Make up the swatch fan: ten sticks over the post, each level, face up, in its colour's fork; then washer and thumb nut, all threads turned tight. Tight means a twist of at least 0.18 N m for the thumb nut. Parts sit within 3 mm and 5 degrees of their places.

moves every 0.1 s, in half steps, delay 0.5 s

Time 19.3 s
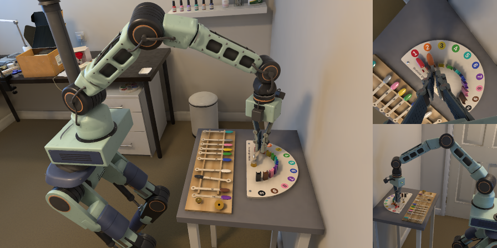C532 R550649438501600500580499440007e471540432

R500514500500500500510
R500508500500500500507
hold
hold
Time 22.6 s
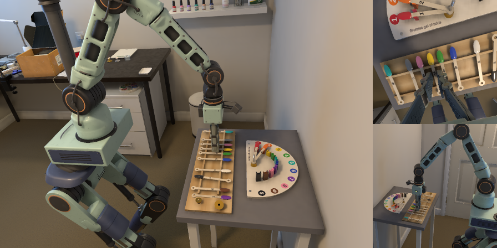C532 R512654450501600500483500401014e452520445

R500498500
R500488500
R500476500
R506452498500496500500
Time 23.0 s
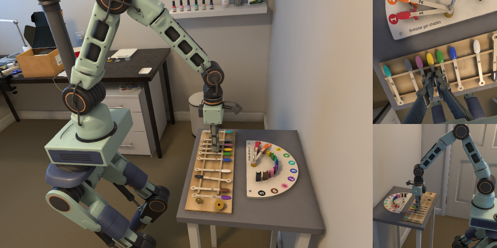C532 R512654450500600500483500401007e452520445

R518438494500490500500
R547448483500474500500
R576472471501460502500
R591492465501452502500
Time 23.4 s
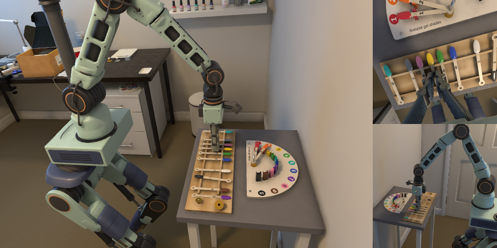C532 R512652450500600500483500401007e450519446

R591500465500450500500
R591500465499450498500
R591502465499450498500
R586504469500452497500
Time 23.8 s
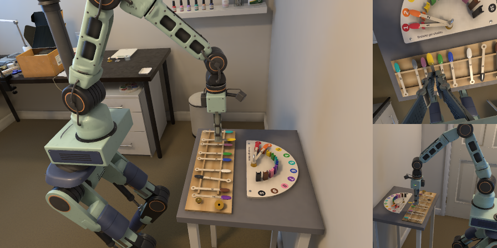C532 R519641448501600500497500400007e451520443

R573506474500460497500
R547512483499474498500
R521518492499488498500
R508512497
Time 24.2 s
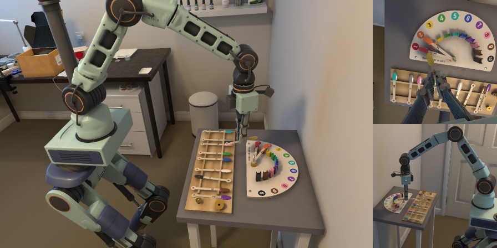C532 R539640440499600500535500406007e464531436

hold
hold
hold
hold
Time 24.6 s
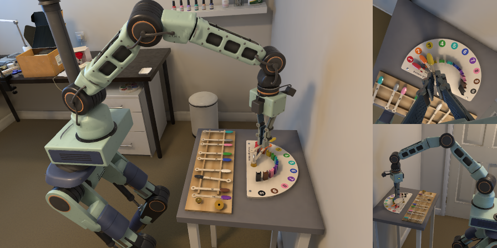C532 R553643435499600500557501418007e472541433

hold
R500502500
R500506500
R500510500
R501512502
R501516502502496499500
R503518500502494499500
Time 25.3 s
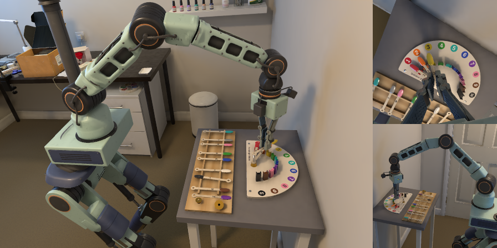C532 R553644435500600500558500418007e472541433

R500512500500502500500
R500506500499510498500
R500504500499502498500
R497504500500492500500
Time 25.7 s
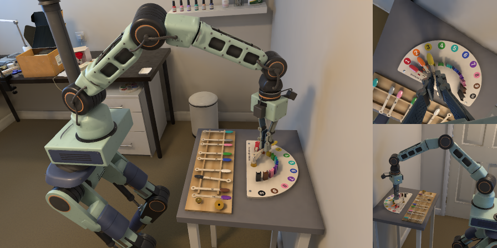C532 R553646435500600500558500418007e473542433

R497500500500498500500
R497500500500510500500
R500502500500506500500
R500504503501498502500
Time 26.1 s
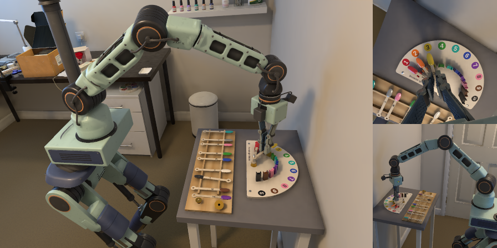C532 R553648435500600500556499417007e473542433

R500504503501496502500
hold
R500500500
hold
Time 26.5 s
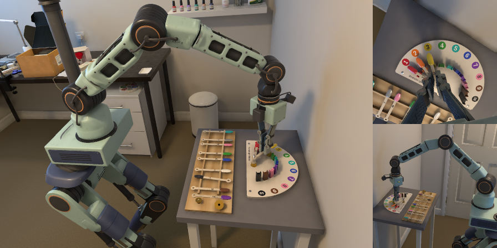C532 R553648435501600500556499417007e473542433

R500500500
R500504500
R500510500
R500512500
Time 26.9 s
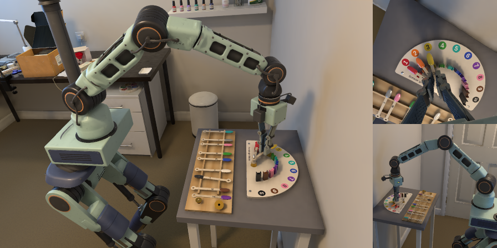C532 R553649435500600500558500418007e473542433

R500510500500500500510
R500506500500500500507
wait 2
R500498500
R500488500
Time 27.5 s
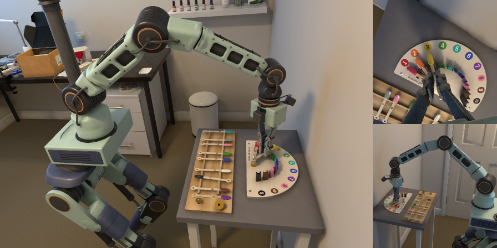C532 R553651435500600500558500418007e474543433

R498474501
R485454503500508500500
R466444508500518500500
R433460514500534500500e444438509
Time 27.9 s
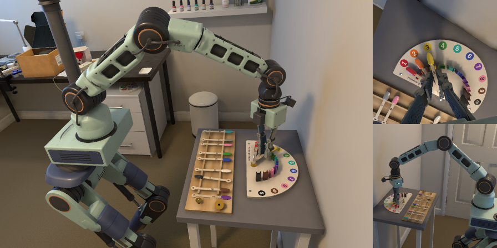C532 R553651435500600500558500418014e474543433

R410484519500548500500
R401496521500552500500
R399498522500554500500
R401502521501554502500
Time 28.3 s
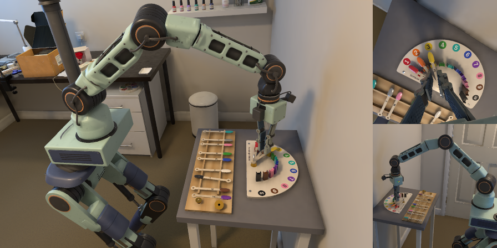C532 R551644436500600500554500416014e469537434

R405506520501550502500
R425524516500538503500
R448542511500526503500
R474544505501514504500
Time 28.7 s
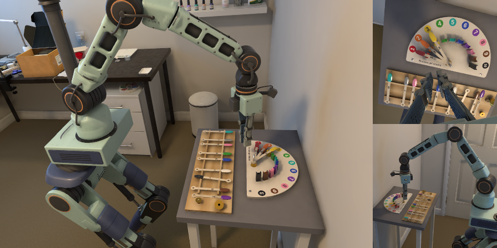C532 R531640440502600500521499402014e454522439

R491532502501506502500
R500518500
hold
hold
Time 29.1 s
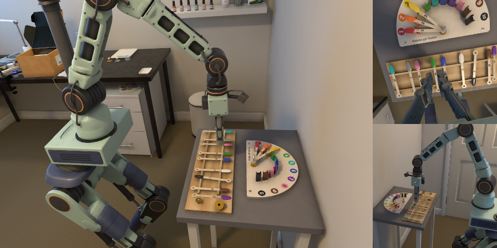C532 R513644444502600499488500401014e446517444

hold
R500508500
R498516501
R498518501
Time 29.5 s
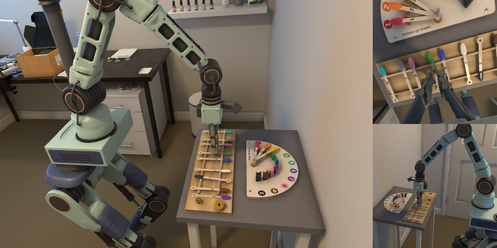C532 R511650444501600500483500401014e448518443

R500514500
R500510500
R500506500
hold
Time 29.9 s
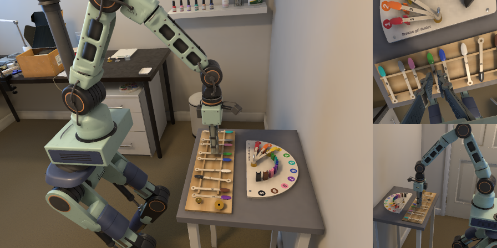C532 R511652444501600500483500401014e449519443

hold
R500500500500498500486
hold
hold
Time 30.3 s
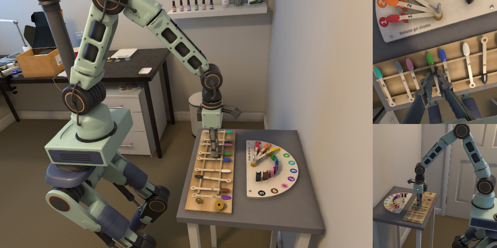C532 R511654444501600500483500401014e451520443

hold
hold
hold
R500498500
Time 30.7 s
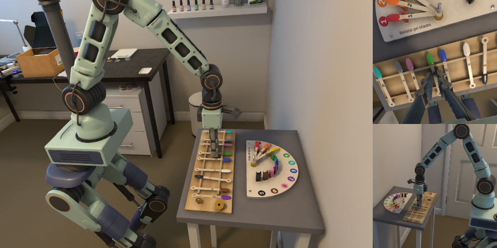C532 R511654444501600500484500401008e451520443

R500488500
R500474500
R509450498500498500500
R521436495500494500500
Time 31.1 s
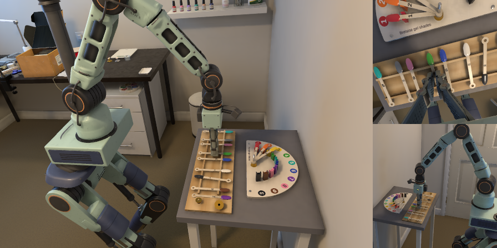C532 R511654444501600500484500401007e451520443

R551450485500486503500
R581474475500476503500
R599492472500470500500
R599500472500470497500
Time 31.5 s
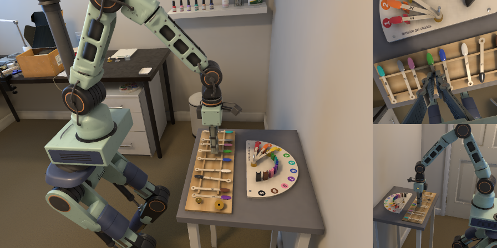C532 R512648444501600500485500401007e447518444

R597502473500470497500
R597502470499470498500
R590504473499474498500
R578506477500478497500
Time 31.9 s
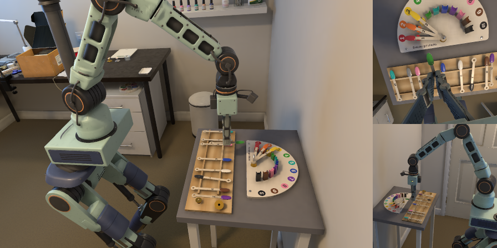C532 R527640439499600500501500400007e454522440

R552512486500484497500
R524518495499492498500
R507512500
R502504499
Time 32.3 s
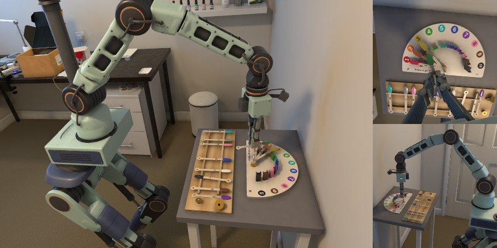C532 R548641433499600500522500403007e468535435

hold
hold
R500502500
R500504500
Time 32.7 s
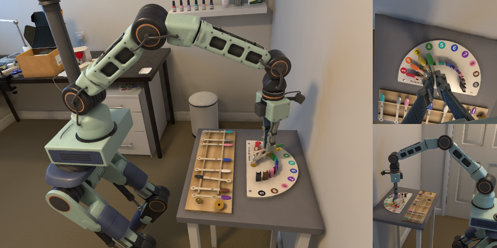C532 R555644432500600500530500405007e473542434

R500508500
R500512500
R502516499500496500500e502508489
R502518499502494499500
R500514500502504499500
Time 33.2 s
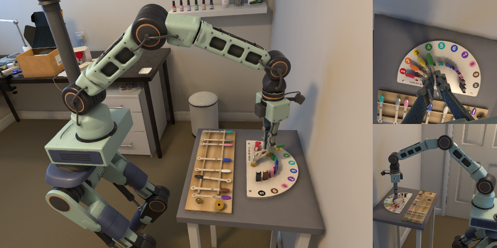C532 R555644431500600500530500404007e473542434

R500506500500510500500
R498502501500500500500
R497502500500490500500
R497500500500498500500
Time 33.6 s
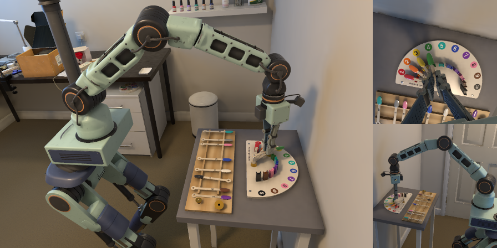C532 R555647431500600500531500405007e474543433

R497500500500510500500
R500502500
R501506502500498500500
hold
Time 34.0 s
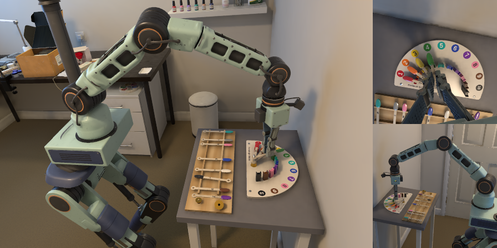C532 R555648431500600500530500405007e474543432

R500502500500498500500
hold
hold
R500504500
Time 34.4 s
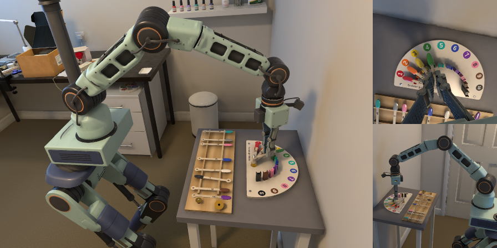C532 R555648431501600500528500404007e474543433

R500508500
R500510500
R500508500500500500510
R500504500500500500507
hold
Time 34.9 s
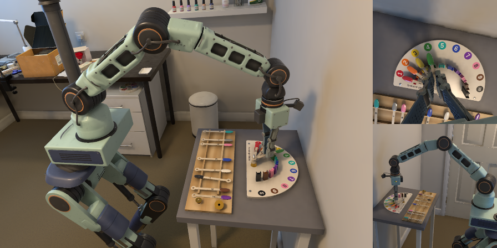C532 R555649431501600500530500404007e474544433

hold
R500498500
R500486500
R498472504
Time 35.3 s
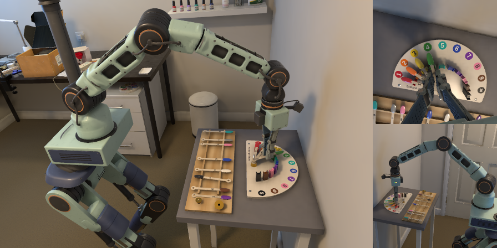C532 R555651431501600500530500404012e475544432

R486454518500504500500
R469448538500510500500
R451462561500518500500
R437486579498522501500
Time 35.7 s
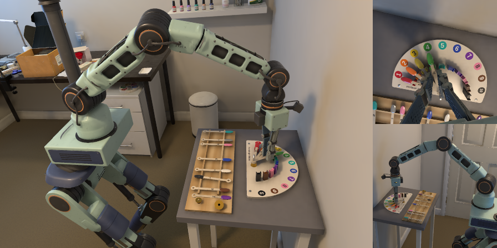C532 R555651431501600500530500404014e474544433

R435500583500524503500
R431502585501526502500
R430500584501524502500
R430500584500524500500
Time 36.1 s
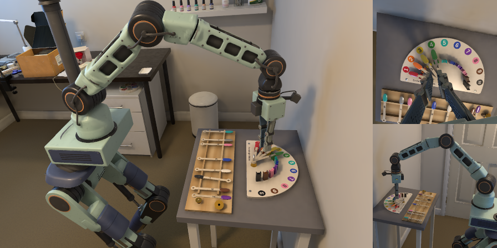C532 R550641437501600500524500403014e468534437

R431500585500524500500
R435504580501522502500
R447524566501520502500
R463542547501514502500
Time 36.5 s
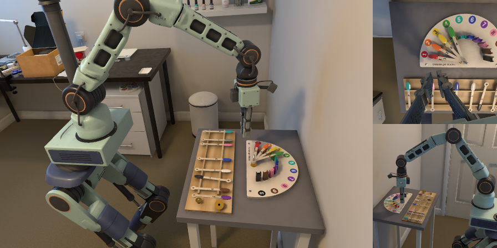C532 R535641455501600500506500400014e459525447

R479542525501508502500
R492534509
R498520501
hold
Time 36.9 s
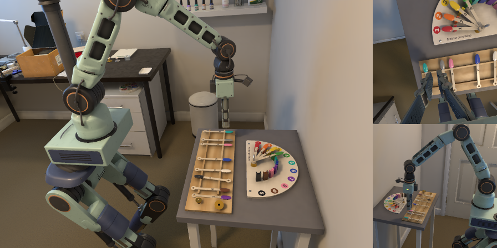C532 R521641474501600499488500401014e452519455

hold
hold
R502508499
R502516499
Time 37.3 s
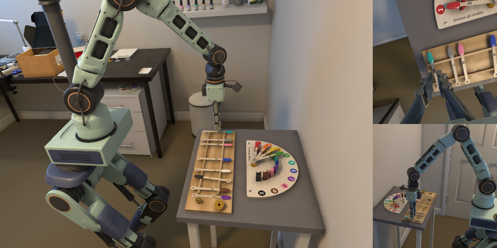C532 R517650478500600500483500401014e455521457

R500518500
R498514501
R500510500
R500506500
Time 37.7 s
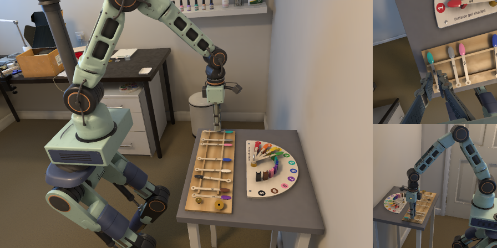C532 R517651478501600500483500401014e455521457

R501502502
hold
hold
R500500500500500500486
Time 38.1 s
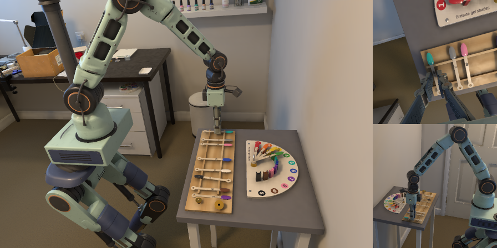C532 R517654478500600500483500401014e457523457

hold
hold
hold
hold
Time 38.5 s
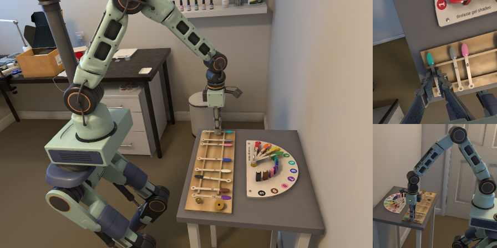C532 R517654478501600500483500401014e458523457

hold
R500498500
R500488500
R502476499
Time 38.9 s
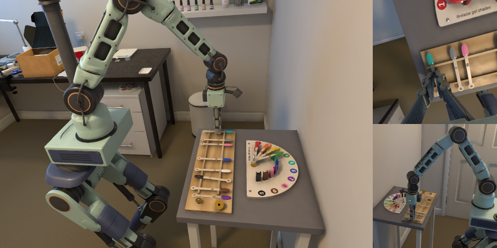C532 R517654478501600500483500401007e458523458

R504454495
R509440486500498500500
R527448463500496500500
R545470440501494502500
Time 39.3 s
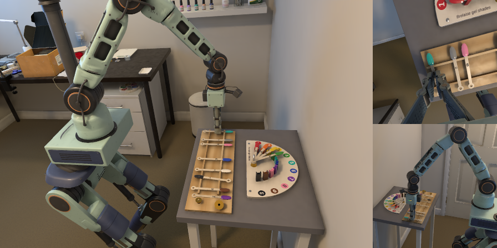C532 R517653478501600500483500401007e457522457

R557488426501494502500
R559496422500494500500
R559500422499492498500
R559502422499492498500
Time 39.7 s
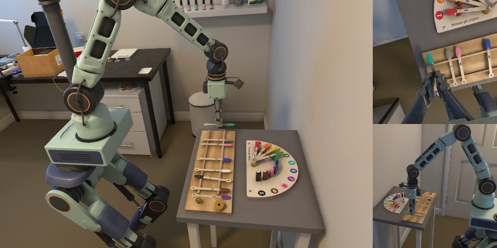C532 R520642475501600500485500401007e452519455

R559502422499494498500e535536459
R559500424500494500500
R557500423499494498500
R557502423499494498500
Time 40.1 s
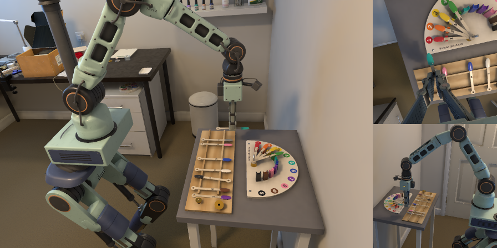C532 R532640458500600501490501401007e458524448

R555502430499494498500
R546506441499494498500
R528512464
R513518483
